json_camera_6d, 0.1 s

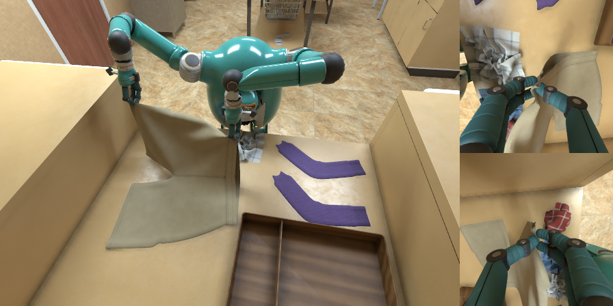R -394 -210 975, -9 70 71, 20 -68 70, 0, tips 0 -5 142, 12 7 145, -12 6 145. L 16 -64 930, 3 71 70, -21 69 -69, 0, tips 0 7 143, 12 -6 144, -12 -7 145. Base. Camera 878, -5 -64 -77
{"right": {"position": [-0.394, -0.210, 0.975], "rotation": [-0.975, -0.207, 0.079, 0.202, -0.684, 0.701], "gripper": 0.000, "thumb": [0.000, -0.005, 0.142], "index": [0.012, 0.007, 0.145], "middle": [-0.012, 0.006, 0.145]}, "left": {"position": [0.016, -0.064, 0.930], "rotation": [0.977, 0.133, -0.170, -0.214, 0.692, -0.689], "gripper": 0.000, "thumb": [0.000, 0.007, 0.143], "index": [0.012, -0.006, 0.144], "middle": [-0.012, -0.007, 0.145]}, "base": [0.000, 0.000, 0.000]}

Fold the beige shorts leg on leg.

{"right": {"position": [-0.395, -0.225, 0.958], "rotation": [-0.974, -0.211, 0.078, 0.202, -0.666, 0.718], "gripper": 0.000, "thumb": [0.000, 0.011, 0.133], "index": [0.012, -0.006, 0.138], "middle": [-0.012, -0.008, 0.138]}, "left": {"position": [0.017, -0.077, 0.921], "rotation": [0.976, 0.133, -0.170, -0.215, 0.690, -0.691], "gripper": 0.000, "thumb": [0.000, -0.009, 0.134], "index": [0.012, 0.006, 0.138], "middle": [-0.012, 0.006, 0.139]}, "base": [0.000, 0.000, 0.000]}
